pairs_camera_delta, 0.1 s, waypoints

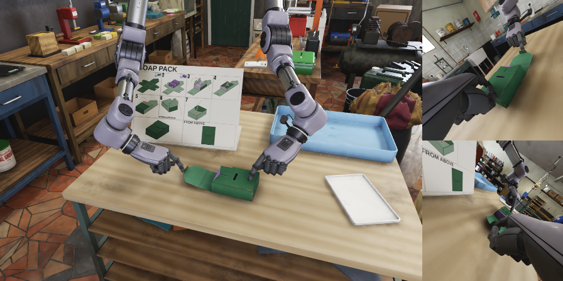R -150 109 953, 23 84 50, 97 -16 -16, 0, tips 33 78 95, 26 106 123, 5 40 64, -11 37 58, -27 36 55. L 173 107 908, -17 87 47, 78 -17 61, 0, tips 33 -79 95, 26 -110 121, 5 -40 64, -11 -38 59, -27 -36 55. Base. Camera 1467, -1 -85 -53

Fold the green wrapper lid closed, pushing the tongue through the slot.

R: position x=+17 y=-18 z=-18 rotation rx=+0.1 ry=+0.3 rz=+0.5 thumb thumb_x=+0 thumb_y=+0 thumb_z=+0 index index_x=+0 index_y=+5 index_z=-1 middle middle_x=+0 middle_y=+0 middle_z=+0 ring ring_x=+0 ring_y=+0 ring_z=+0 little little_x=+0 little_y=+0 little_z=+1 | L: position x=+2 y=+3 z=+7 rotation rx=+1.2 ry=+0.8 rz=-1.5 thumb thumb_x=+1 thumb_y=-1 thumb_z=+1 index index_x=-1 index_y=+9 index_z=+3 middle middle_x=+0 middle_y=+0 middle_z=+0 ring ring_x=+0 ring_y=+0 ring_z=+0 little little_x=+0 little_y=+0 little_z=+0 | base forward=+0 left=+0 turn_left=+0.0
